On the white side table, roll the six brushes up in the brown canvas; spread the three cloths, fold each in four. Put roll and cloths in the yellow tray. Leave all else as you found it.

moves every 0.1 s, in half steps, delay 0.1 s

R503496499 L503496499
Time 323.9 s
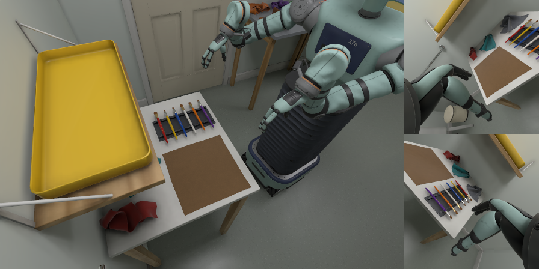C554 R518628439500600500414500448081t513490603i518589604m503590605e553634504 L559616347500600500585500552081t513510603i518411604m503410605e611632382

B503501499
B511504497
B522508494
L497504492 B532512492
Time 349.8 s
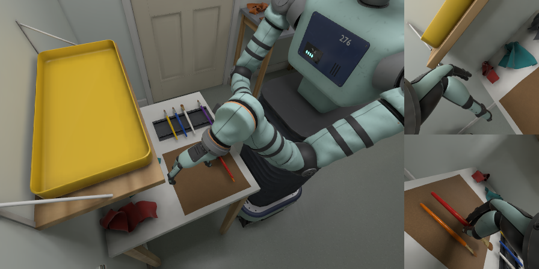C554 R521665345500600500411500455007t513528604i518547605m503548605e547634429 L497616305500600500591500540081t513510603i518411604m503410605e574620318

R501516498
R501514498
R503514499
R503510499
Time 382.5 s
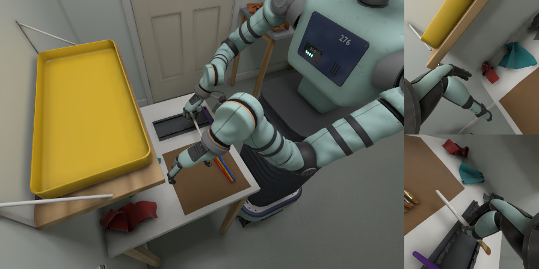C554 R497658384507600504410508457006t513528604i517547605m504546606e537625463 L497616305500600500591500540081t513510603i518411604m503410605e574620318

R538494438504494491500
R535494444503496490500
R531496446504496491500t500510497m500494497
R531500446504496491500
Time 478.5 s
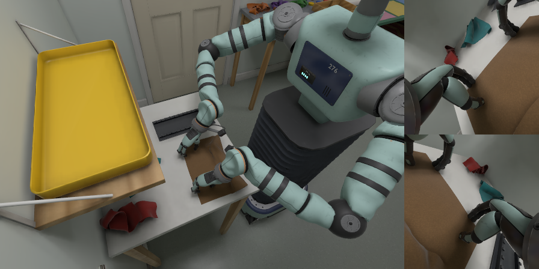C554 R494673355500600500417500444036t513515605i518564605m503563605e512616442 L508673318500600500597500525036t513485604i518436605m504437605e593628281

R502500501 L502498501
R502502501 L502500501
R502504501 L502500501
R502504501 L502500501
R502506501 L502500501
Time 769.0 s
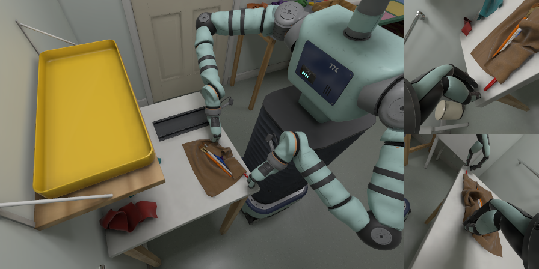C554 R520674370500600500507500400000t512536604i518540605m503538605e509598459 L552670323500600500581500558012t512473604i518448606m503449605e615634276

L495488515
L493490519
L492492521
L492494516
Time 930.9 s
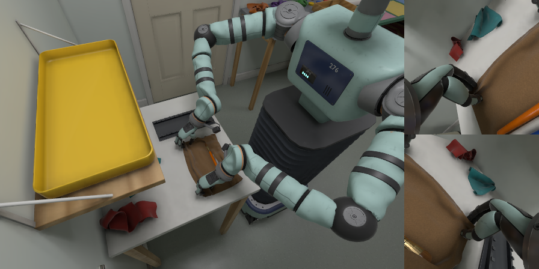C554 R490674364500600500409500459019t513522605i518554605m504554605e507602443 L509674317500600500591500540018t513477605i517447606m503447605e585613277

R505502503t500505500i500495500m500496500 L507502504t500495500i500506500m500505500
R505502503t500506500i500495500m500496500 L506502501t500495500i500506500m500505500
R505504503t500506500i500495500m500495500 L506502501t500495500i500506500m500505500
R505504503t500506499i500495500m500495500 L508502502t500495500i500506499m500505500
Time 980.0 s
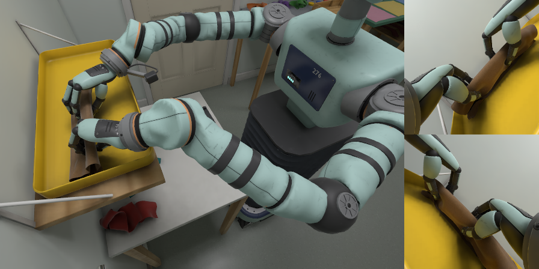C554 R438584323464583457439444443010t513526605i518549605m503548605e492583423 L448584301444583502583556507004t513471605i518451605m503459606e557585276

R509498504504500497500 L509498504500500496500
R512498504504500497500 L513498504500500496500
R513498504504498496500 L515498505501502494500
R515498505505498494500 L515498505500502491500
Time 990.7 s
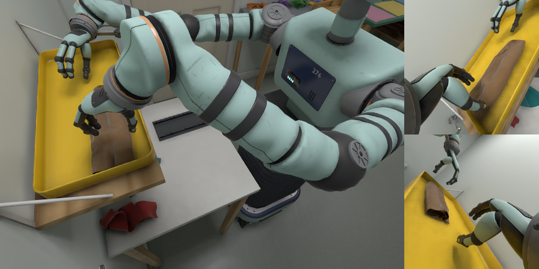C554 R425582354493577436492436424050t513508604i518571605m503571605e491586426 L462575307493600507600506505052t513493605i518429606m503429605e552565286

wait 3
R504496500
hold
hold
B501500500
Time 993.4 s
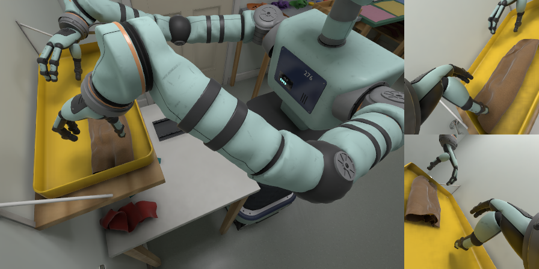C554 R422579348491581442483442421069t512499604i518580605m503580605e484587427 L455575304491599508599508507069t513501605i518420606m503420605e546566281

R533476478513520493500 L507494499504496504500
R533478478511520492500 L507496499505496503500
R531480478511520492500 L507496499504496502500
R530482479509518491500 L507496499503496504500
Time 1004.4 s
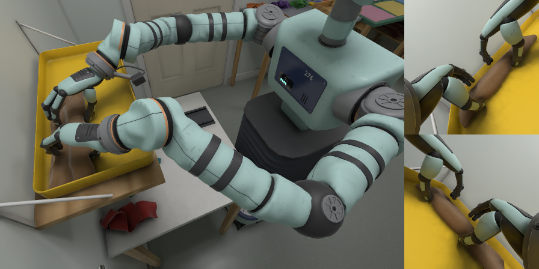C554 R433585321469586460436450442045t511510605i518568605m503568605e485582418 L442585300450586504586550509045t512490604i518432605m504432605e550583274

R504486504503498499500t501512500i500488500m500488500 L506486501t500488500i500512500m500512500
R502482505t501502500i500497500m500498500 L505482498501500498500t501498500i500502500m500501500
R502478505502500496500t501505499i500496499m500498499 L505478498500500496500t501493499i500504499m500502499
R502476505503500495500t500501500i500497500m500498500 L505478498501500494500t500498500i500503500m500504500
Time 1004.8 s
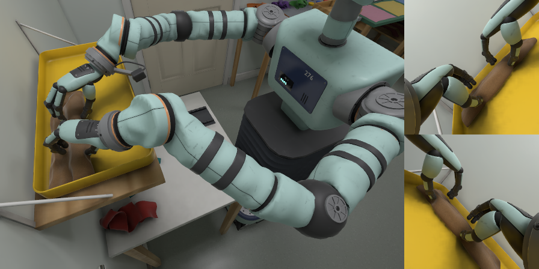C554 R433583321469587461436451441027t513519605i518559605m504559605e485580419 L443583300450587504586549509028t512481604i518441605m504441605e550582274

R502478505504500496500t500504500m500495500 L505478498501500494500t500497500m500505500
R502480505504500497500t500503500 L504480497500500496500i500501500m500502500
R503484504504500497500t500505499i500497499m500499499 L503484499500500496500t500495499i500503499m500500499
R499490502504500496500t500502500i500497500m500498500 L501490498501500494500t500499500i500503500m500502500
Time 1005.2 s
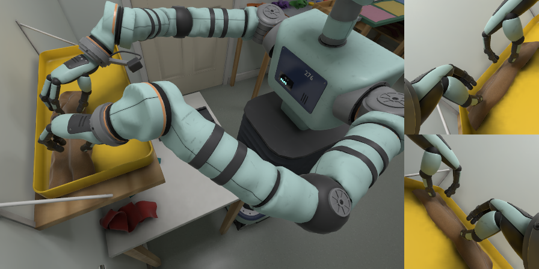C554 R433579322472589463434455440023t513521605i518556605m504557605e485576418 L443579299454589504589546509023t513479604i518443605m504443605e549578275

R498492499504500496500t500504500i500495500m500496500 L498492499499500493500t500496500i500504500m500504500
R495492497504500496500 L495492497499500493500
R490492497504500496500t500504500i500495500m500496500 L493494496499500493500t500497500i500504500m500504500
R489492495506498496500t500504500i500495500m500495500 L491492496501500494500t500497500i500504500m500504500
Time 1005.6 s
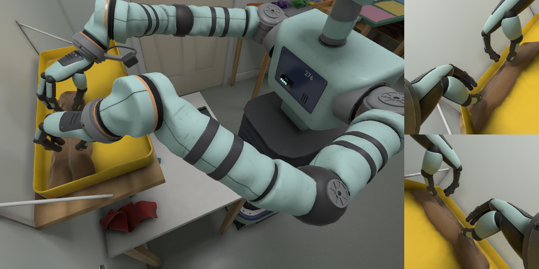C554 R432578322476591466433459438015t513525604i518552605m504553605e486574415 L443578298459591504591541509016t513475604i518447605m504446605e547575277

R489494495506498496500t500504500i500495500 L487492494501502494500t500497500i500504500m500504500
R487494494506500496500t500504500i500495500m500495500 L487494496498502495500t500496500i500505500m500504500
R487494496504500496500t500504500i500494500m500495500 L487496496498500495500t500496500i500504500m500504500
R489494495504498497500t499504500m500495500 L489494495499500493500t500496500i500505500m500504500
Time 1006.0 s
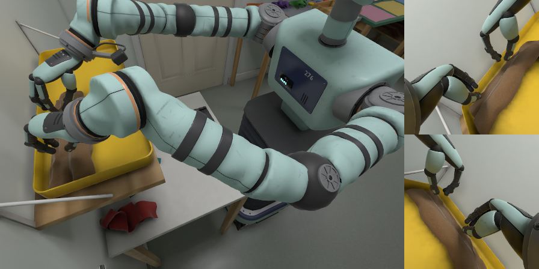C554 R429577320479593470432465436005t513529604i518546606m504548605e488571409 L439577297464593505593536508008t513472604i518452605m504451605e544573282

R491496496504498497500t499504500m500495500 L491494496498502495500t500496500i500505500m500504500
R493496496504500497500t500504500 L493496496499502497500t500496500m500505500
R496496498503500499500t500504500m500499500 L496496498t500496500
Rt501505498i500495498m500498499 L500496500t499496500
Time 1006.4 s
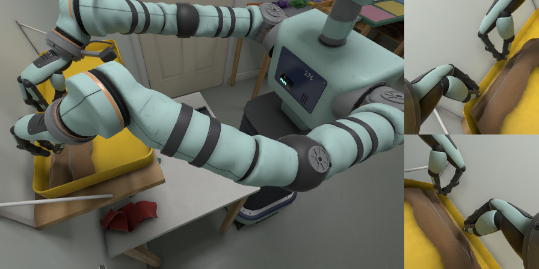C554 R426577319483595473432469434000t512533605i518543606m504543605e491568402 L436577296468595505595532507000t513467604i518457606m504456605e541570288

R504496502t501511496i499492497m500497498 L504496502498500499500t500497499i500504499
Rt501504498i500496498m500498499 Lt501492497i499507498m500502499
Ri499497499m500499500 L505498503500500500500
Rt501503499i500497499 Lt500496499i499504499
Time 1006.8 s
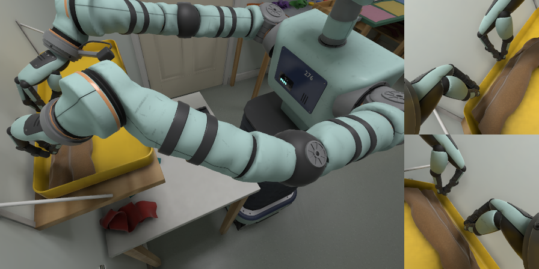C554 R425577319483595473432469434000t512535604i518542605m503541604e491568401 L436577295469595505595531507000t513465604i518458606m504458605e541569289

Lm500501500
hold
L506496501i500503499
R506498505
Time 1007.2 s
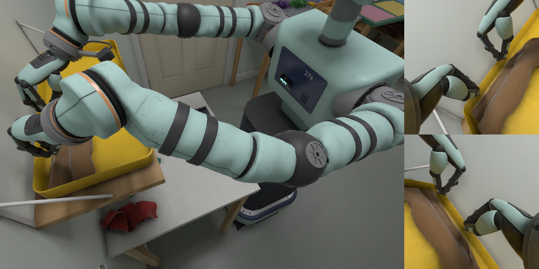C554 R425577319483595473432469434000t512534604i518542605m503541605e491568401 L436577295469595505595531507000t512466605i517459605m504459605e541569289

Li500502499
hold
Lt501496498i500502499
Li500501500
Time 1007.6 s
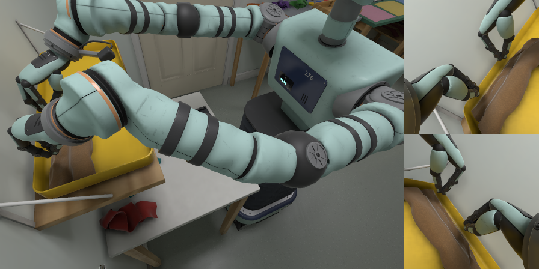C554 R426577319483595473432469434000t512534604i518542605m503541605e491568402 L436577295469595505595531507000t512466605i517460605m504459605e541569289

hold
L504498502
R503500499499500502500 L502502501
R499506497 L498506499501500503500i500502499
R496512498498500504500 L496512498500500504500
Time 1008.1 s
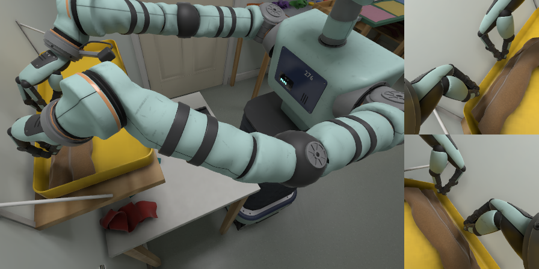C554 R425577319482595473432468434000t512534604i518542605m503541605e491568402 L436577295469595505595531507000t512466604i518458605m504459605e541569289

R495512497496500504500 L495516497499500506500
R494514499 L496518496
R495514497496500503500 L497516496500500504500
R498512499 L498514499t500496499
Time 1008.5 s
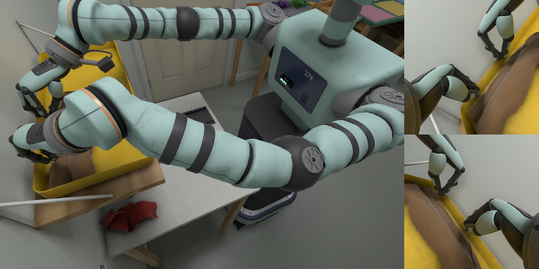C554 R423580318480594471433466434000t512534604i518542605m503541605e491570401 L434581294466594505594534507000t512466604i518460605m504459605e541572289

R502512501499500502500 L500512500499500502500
R504510502 L502510501i501500500
R505508503 L505508503t501496499i500499500
R505506503 L507506504
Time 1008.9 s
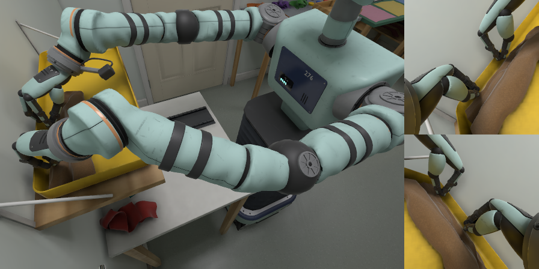C554 R422584317479593470433464435000t512534604i518542605m503541605e490573401 L433584294464593504593536507000t511467604i518460605m504459605e540574288

R507504504 L507504504t501494498i500503499m500502499
R507504504 L506504501t502489496i499506497m500503498
R506502505t501506498i499493497m500499499 L508502502t502486495i499508496m500504498
R509500504t501511496i498490496m500497498 L509498504
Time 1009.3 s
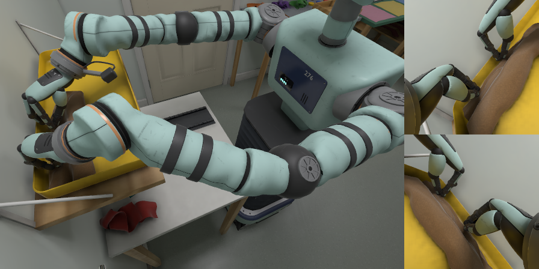C554 R423585317479593470433464435000t512534604i518542605m503541605e490574403 L433586294464593504593536507000t512466604i518460605m504459605e541576287

R509498504t502514495i498489495m500496498 L509496504
R511496505 L512496504t503487495i498506497
R513496506501500498500t503513495 L513496504501500498500
R514496507 L513498506
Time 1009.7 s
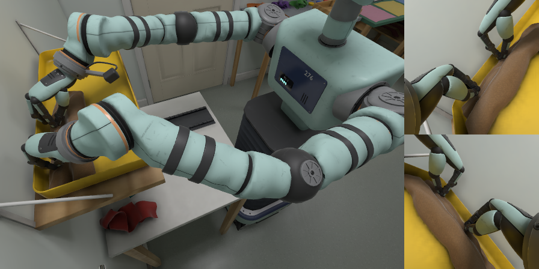C554 R424586318479593470433464435000t510535604i515541605m503540604e489575404 L434586294464593504593536507000t511463603i519461604m503459605e542576285

R514496507503500499500 L514498507499500497500
R516498508504498497500 L516498508500500496500i498509496
R519496507502498496500 L517496506500500496500
R519496507502500496500 L519496507500500496500t503488496
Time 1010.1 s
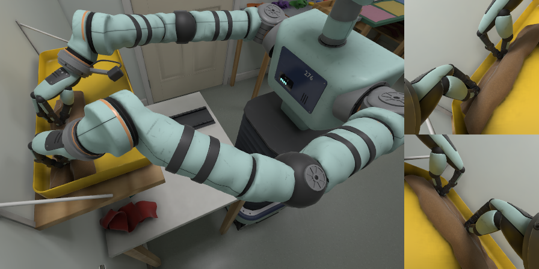C554 R426586319481594472433467434000t510535604i515541605m503540604e488575406 L437586296466594505594534507000t511463603i518460605m503459605e543577284

R518496509504500497500 L518496509502500496500
R518498509504500497500 L518496509500502496500e504494496
R518498509504500497500 L518496509500502496500
R518496509504498496500 L518496509501500494500
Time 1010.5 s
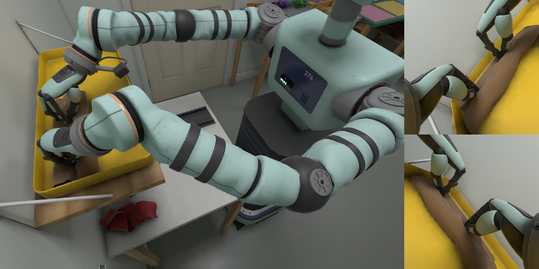C554 R430586320483595474432469433000t510535604i515541605m503540604e487575409 L440586297469595505595531506000t510464604i516459605m503459605e544576281

R518496509 L521498508501500494500
R518496509502500496500 L519496507500500496500
R519496507504500496500 L518496509500502496500
R519496507 L518498509500502496500
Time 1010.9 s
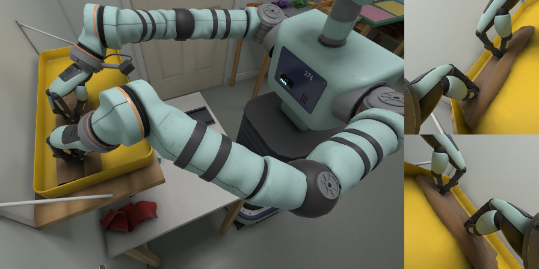C554 R433586322485596476432473432000t510535604i515541605m503540604e487575411 L444586298473596505596527507000t510464604i516459605m503459605e546576280

R518496509504500497500e500494504 L516498508502500496500
R516496508e499494502 L514496507500500496500
R514496507502498496500e500496500 L514496507500500496500
R513498506502498496500 L515496505502500496500
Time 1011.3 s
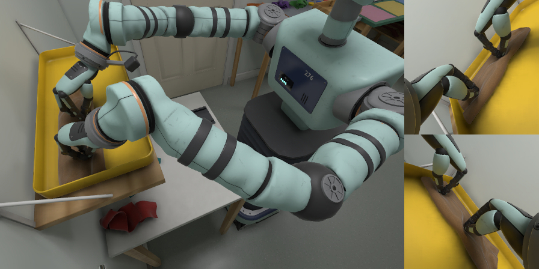C554 R437585323487597479431476432000t510535604i515541605m503540604e486574413 L447586300476597505597524506000t510464604i516459605m503459605e547575278

R513496504502500496500 L513496504
R512498504 L511498505499502497500
R509498504503500499500 L509496504
L505496503501500498500
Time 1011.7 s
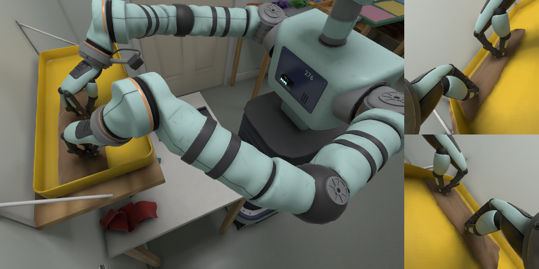C554 R439586324490597480431478431000t510535604i515541605m503540604e486573414 L449586301478597506597522505000t510464604i516459605m503459605e547575277

hold
hold
Lt503491497i501506498m500503499
Lt502498499i502501500m500500499
R502496501 Lt502499499m500500499
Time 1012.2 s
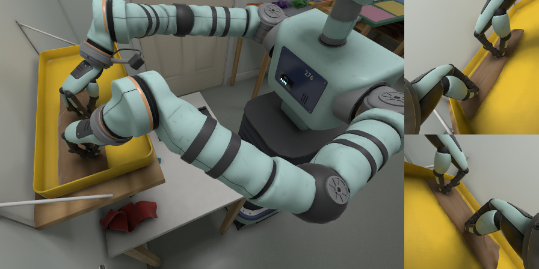C554 R439586324490598481431479431000t510535604i515541605m503540604e486573414 L449586301479598506598521505000t511464604i517459605m503459605e547575277

Li501500500m500500499
Lt501498499i500501499m500501500
hold
hold
R502490501t503511496i502491496m501498499 L504490502
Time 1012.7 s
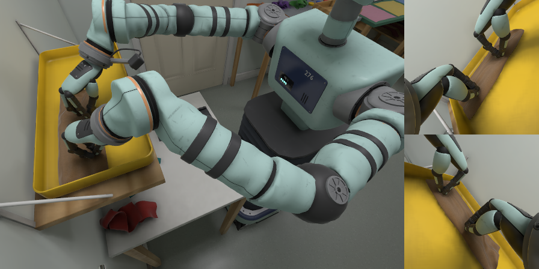C554 R439586324490598481431479431000t510535604i515541605m503540604e486573414 L449586301479598506598521505000t511465604i518460605m503458605e547575277

R502484501t503509497i502492497m501499499 L501484503
R500482500t503508497i502493497 L499482502
R500480500t503507498 L500482500
R498482499i500494498m500499500 L498482499
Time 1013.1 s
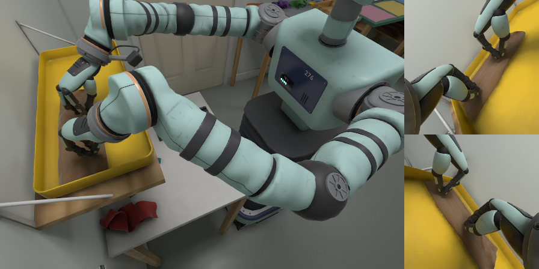C554 R438583324490598481431479431000t511535604i517541605m504541604e487572413 L449584301479598506598521506000t511465604i518460605m503459605e547573278

R496488498t502503499i499499499m500499500 L496486498
R495492497 L495492497
R490494497499500502500t501503499i499498499m500499500 L491496496499500502500i501499500
R485496495496500503500 L486496493498498504500
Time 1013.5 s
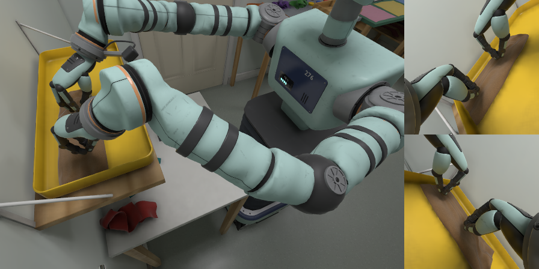C554 R437581323490598481431479431000t512535604i518542605m504541605e488570410 L448582300479598506598521506000t511465604i518460605m503459605e546572280

R480498490496502503500 L479496492499498506500
R479498489496502504500t501503499i500497499 L478498491499498506500t501498499
R478498491496502504500 L479498489499498506500
R479498492496502504500 L480498490499500506500
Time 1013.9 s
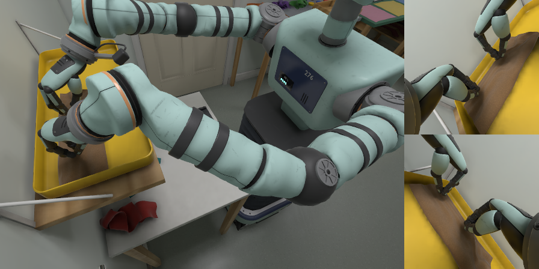C554 R432581321488597478431476432000t512535604i518542605m504541605e489570407 L443582298476597505597524506000t511465604i519460605m503459605e544572284

R481498493 L482498491500500504500i500498500
R487498494498500504500 L487498494500498504500
R493498496498500504500i500498499 L493500496
R498502499 L496504498
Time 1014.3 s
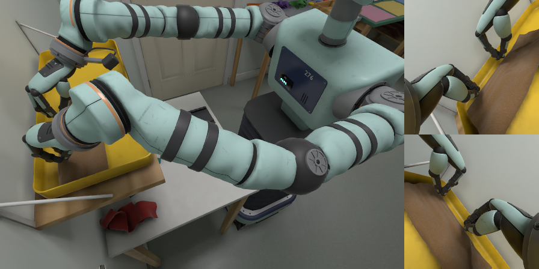C554 R427581319486596476431473432000t512535604i518542605m504541605e491569402 L438582296473596505596527507000t511466604i519460605m503459605e541571287

R502508501 L500506500
R501512503 L504510502
R501514503 L504514502
R504512502 L503512499
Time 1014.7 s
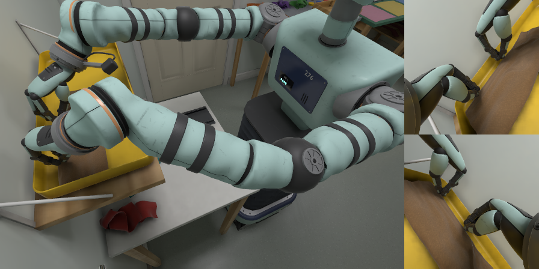C554 R426583319485596476431473433000t512535604i518542605m504541605e491571401 L437584296472596505596527507000t511466604i518460605m503459605e541572288

R505508503 L504508502
Rt501504498i499494498m500499499 L505502503t501496498i500502499m501502499
R507500504t501504499 L507498504t501495499
R507500504t501504499i499493498 L507498504
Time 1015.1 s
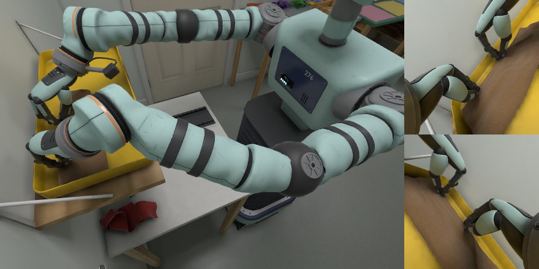C554 R426586319485596476431473433000t512535604i518542605m504541605e490572402 L437587296472596505596528507000t511465603i519460605m503459605e541574287

R509500504 L509498504t502495499i499501499
R511500505501500498500 L511500505499500497500
R513498506 L513500506t502495499i499502499
R514500507503500499500 L514500507501500498500
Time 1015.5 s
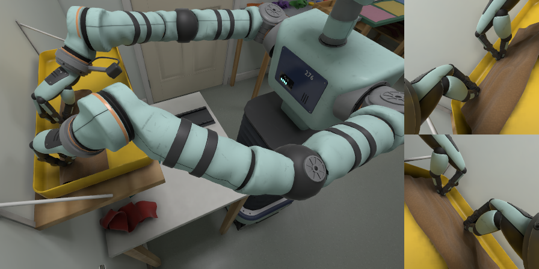C554 R428586319486596476431473433000t512536604i518541605m503541605e489573404 L438586296473596505596527507000t511465604i518461604m504459605e542574286

R516500508504500497500 L515500505501502498500t502494499
R516498508 L517500506500502496500
R516498508501500498500 L518500509
R518498509502500496500 L518498509501500498500t503495499
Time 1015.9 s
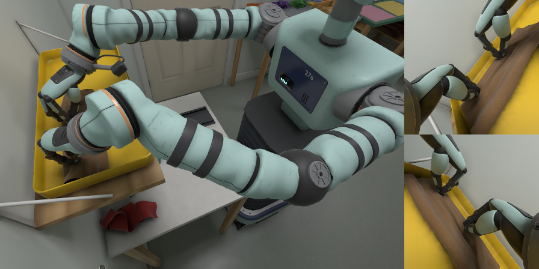C554 R430586321487597478431475432000t512535604i518540605m503541605e488573406 L441587297475597505597525506000t510465604i518462604m504459605e543575284

R521498508 L521498508500500496500
R522498509504498497500 L521498508500500496500t503494498
R521496511 L521498511502500496500i499503499
R521498511504500497500 L521498511502500496500
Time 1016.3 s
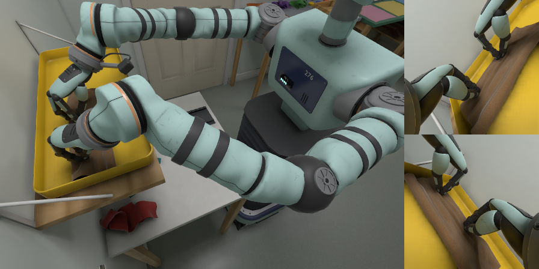C554 R434586322489597479431477432000t512535604i518540605m503541605e487573409 L445587299477597505597523507000t510465605i518462604m504459605e545575281

R522498509502500496500 L521498508500500496500
R520498510502500496500 L521500508500502496500
R520498510504500497500 L520500510500502496500
R521498508504498497500 L520496510
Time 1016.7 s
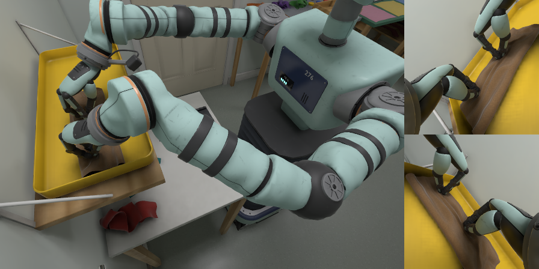C554 R438586324491598481430480431000t512535604i518540605m503541605e487574412 L449587301480598505598520506000t510465604i518461604m504459605e546575279

R521496508502498496500 L520494510502500496500
R520496510502500496500 L520496510500500496500
R518496509 L520496510
R516496508503500499500 L518496509502500496500
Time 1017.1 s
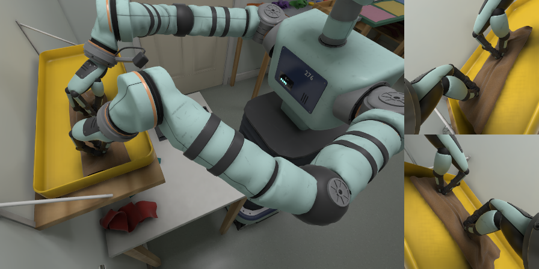C554 R442586326493598483430483430000t512535604i518540605m503541605e486573415 L453587303482598506598517506000t510465604i518461605m504459605e548575277

R517496506504498497500 L515498505502502496500
R515498505e500494504 L513498504
R513498506501500498500 L513498506499500497500e504494497
R511498505 L513498506
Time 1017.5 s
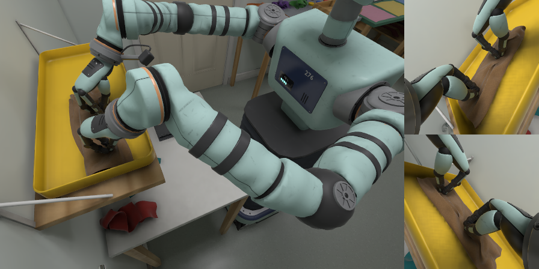C554 R445586327494599485430485430000t512535604i518540605m503541605e486572417 L456587304484599506599516506000t511465604i518461605m504459605e549575275

R509498504501500498500 L509496504501500498500
R507496504
L504498502
hold
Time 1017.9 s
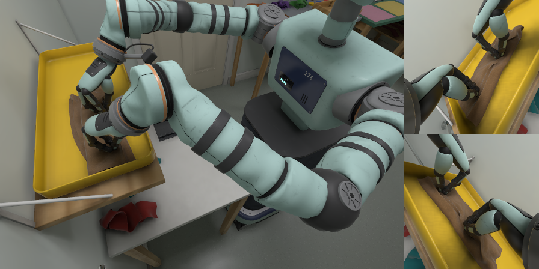C554 R447586328495599485430486430000t512535604i518540605m503541605e486572418 L457587305485599506599514506000t511465604i518461605m504458605e550574275

hold
R502492501 L504490500
R502486501t502502499i499499499m500501500 L503482499t502497499i500500499m500500499
R500480500t501498500i500505501m500506501 L501476498t502502500i500494501m500495500
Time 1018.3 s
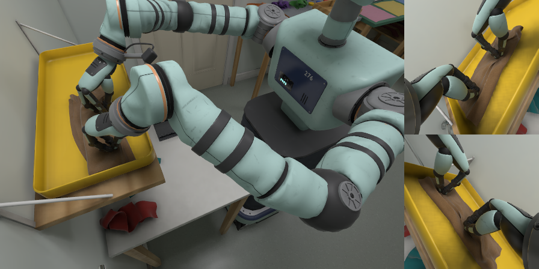C554 R447586328495599485430486430000t512535604i518540605m503541605e486572417 L457586305486599506599514506000t511465604i518461605m504458605e550573274

R500478500t501495500i500508500m500508500 L500476500t502505500i500491501m500492500
R498482499m500507500 L498480499t502505500i500490501
R496486498i500508500 L497484496
R494492499i500505500 L494490495i500493500
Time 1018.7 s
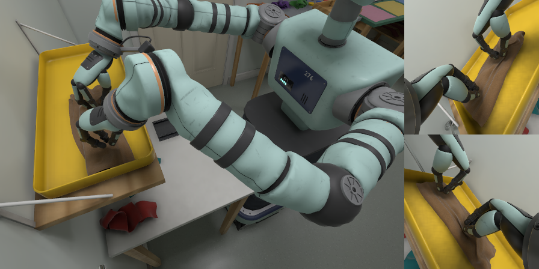C554 R446582328495599485430486430003t512531604i518545605m503548605e486570416 L457582304486599506599514506003t512469604i517455606m504452605e549571276

R488496496498502499500 L489494495502498501500i500497499
R481496493496504498500 L484496492504496502500
R477496488496506500500 L476498490503494504500
R473498487494508499500 L472498488504492504500
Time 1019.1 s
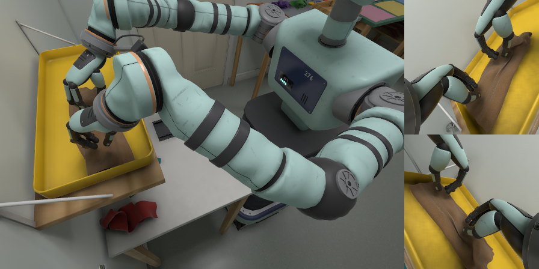C554 R443581326496599484429486431007t512530604i518550605m503549605e487569413 L454581303485599508599514507008t512470604i517450605m504450605e548570278

R470498488494508499500 L470498488505492503500
R469498487494508499500 L470498485505492503500
R469498487494508499500 L469498487504492504500
R473498487494506499500 L472498488504492504500
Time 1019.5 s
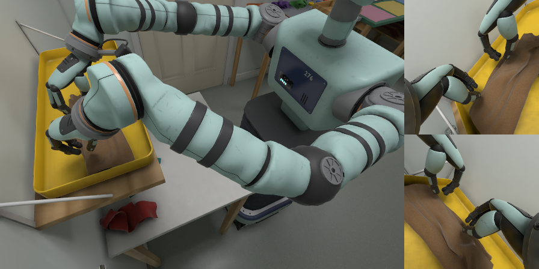C554 R436581323497598480425484436007t513530604i518550605m503549605e489569407 L446581299483598511598515513008t512471604i517450605m504450605e544570283

R479498489494506499500 L479498489504494504500
R486498493496506500500 L486498493503496504500
R491498496497504501500 L490498497
R496502500 L496502498501498503500
